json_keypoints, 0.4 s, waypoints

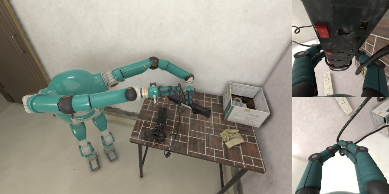R 540 432 462, 52 84 16, -44 42 -80, 0, tips 0 -11 145, 12 3 146, -12 6 148. L 479 634 188, 75 -59 -29, -4 39 -92, 62, tips 0 39 145, 12 -40 146, -12 -40 146. Camera 977 -9 972, -63 37 -68, 51 86 0
{"right": {"points": [477.8, 330.7, 443.9, 544.3, 427.5, 470.5, 535.6, 435.8, 454.5], "thumb": [0.0, -11.1, 145.4], "index": [11.5, 3.2, 146.1], "middle": [-11.5, 6.3, 148.2]}, "left": {"points": [388.6, 704.9, 222.3, 477.3, 650.1, 150.4, 480.6, 617.8, 225.3], "thumb": [0.0, 38.6, 145.0], "index": [11.5, -40.0, 146.2], "middle": [-11.5, -40.2, 146.5]}}

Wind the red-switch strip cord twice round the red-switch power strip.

{"right": {"points": [465.8, 338.3, 439.6, 531.7, 436.1, 463.7, 520.1, 445.2, 450.2], "thumb": [0.0, 17.6, 128.5], "index": [11.5, -17.0, 133.8], "middle": [-11.5, -20.2, 132.9]}, "left": {"points": [392.5, 708.5, 249.8, 475.0, 668.0, 165.6, 482.3, 627.7, 219.2], "thumb": [0.0, 8.3, 136.5], "index": [11.5, -14.9, 141.3], "middle": [-11.5, -15.4, 141.7]}}
